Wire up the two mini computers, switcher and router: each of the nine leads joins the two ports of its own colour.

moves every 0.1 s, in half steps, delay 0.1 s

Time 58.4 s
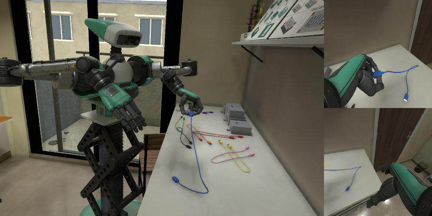C517 R479563418538588528561500420096t515488623i521606624m504606625r487607622l472604602e364535442 L538582477504589455402511513007t518469606i518439608m507456568r490459560l478460554e544537580

L503602517502504504500e503544517
L504606523502504504500e502548518
L505602524502504504500e501546523
L504602528503506506500e500544524
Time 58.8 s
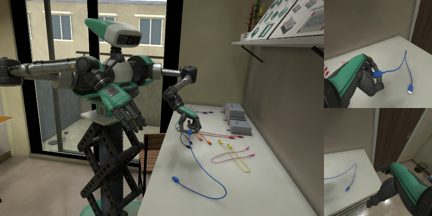C517 R479563418538588529561500420096t515488623i521606624m504606625r487607622l472604602e364535442 L538605481499590457402507517007t518469606i518439608m507456568r490459560l478460554e545547583

L505600530503506506500e498540526
L505600532503504506500e497538524
L507596534502504504500e494538521
L505594532502504504500e492540520
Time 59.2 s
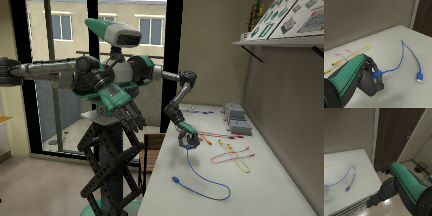C517 R479563418538588528561500420096t515488623i521606624m504606625r487607622l472604602e364535442 L539627487494591459402503521007t518469606i518439608m507456568r490459560l478460554e544556588

L505582530502504504500e492536517
L504562523e495524512
L502540515
L502518507501500501500
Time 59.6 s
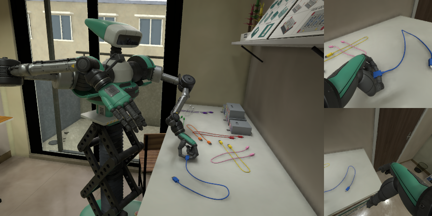C517 R479563418538588528561500420096t515488623i521606624m504606625r487607622l472604602e364535442 L540643493491591460403501524007t518469606i518439608m507456568r490459560l478460554e543563592

hold
hold
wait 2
Lt499499499
Lt499500500i500501499
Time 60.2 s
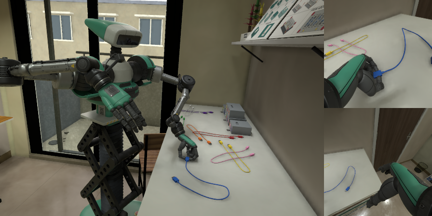C517 R479563418538588528561500420096t515488623i521606624m504606625r487607622l472604602e364535442 L540644494490591460403500523007t518469606i518439608m507456568r490459560l478460554e542564592

Lt500501500i500499500
hold
Lt501502500i500498500
Lt500503501i500498500
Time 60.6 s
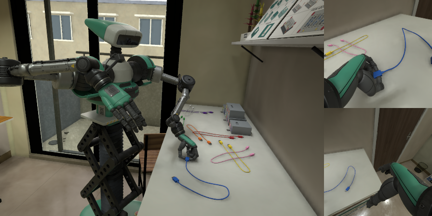C517 R479563418538588528561500420096t515488623i521606624m504606625r487607622l472604602e364535442 L540644494490591460403500523008t518470606i518438608m507456568r490459560l478460554e542564592

Lt500504500i500496500
Lt499505500i499493500m500500503r500500502l500500502
Lm500500504r500502503l501501503
Lm500500504r500502503l501502503
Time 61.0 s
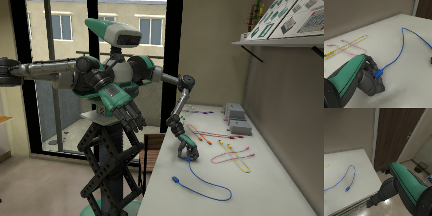C517 R479563418538588528561500420096t515488623i521606624m504606625r487607622l472604602e364535442 L540644494490591460403500523015t518475607i518433608m507456569r490459561l478460555e542564592

Lm500500503r500501503l500501503
Ll500500502
hold
Lr500499501
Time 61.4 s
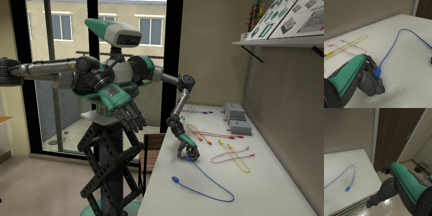C517 R479563418538588528561500420096t515488623i521606624m504606625r487607622l472604602e364535442 L540644494490591460403500523019t517477607i517430608m506456574r490460565l479461559e542564592

hold
L500492500
L499480501t500499500i500501500
L499462507499498499500t500498499i501503499
